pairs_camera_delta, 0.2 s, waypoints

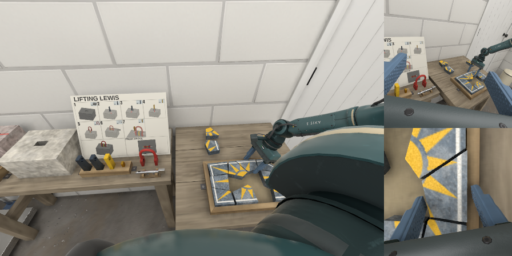R 262 159 679, -38 75 54, -28 -65 71, 63. L -391 83 133, 59 -47 65, 80 37 -46, 110. Base. Head -32 42. Camera 1374, 0 -74 -67

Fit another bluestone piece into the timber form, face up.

R: position x=-1 y=-14 z=-10 rotation rx=+0.0 ry=+0.0 rz=-0.7 | L: position x=+0 y=+0 z=+0 | base forward=+0 left=+0 turn_left=+0.0 | head pan=+0.2 tilt=+0.0
